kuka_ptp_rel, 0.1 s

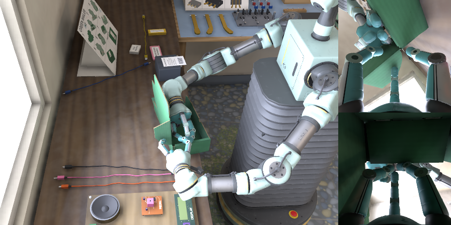R joints 60 -1 -60 55 -82 69 27, 531 221 896, -20 94 -27, -86 -3 50, 8, tips 0 -10 147, 15 5 148, -9 5 146. L joints 56 45 -51 54 -69 95 58, 590 251 898, 13 -96 -25, 0 25 -97, 54, tips 0 36 147, 31 -18 146, -30 -17 146. Torso joints 305. Base. Camera 692 1113 1892, -7 -72 -69, -100 7 3

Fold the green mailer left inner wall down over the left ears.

R: PTP_REL {A1 -0.01, A2 0.02, A3 0.00, A4 0.06, A5 0.00, A6 -0.02, A7 0.03}
R: GRIP(18.7)
R: SET_index({index_x -1.7, index_y 0.5, index_z 0.1})
L: PTP_REL {A1 -0.02, A2 0.02, A3 0.01, A4 0.06, A5 0.01, A6 -0.04, A7 0.03}
L: GRIP(55.7)
L: SET_middle({middle_x -0.2, middle_y -1.0, middle_z 0.6})
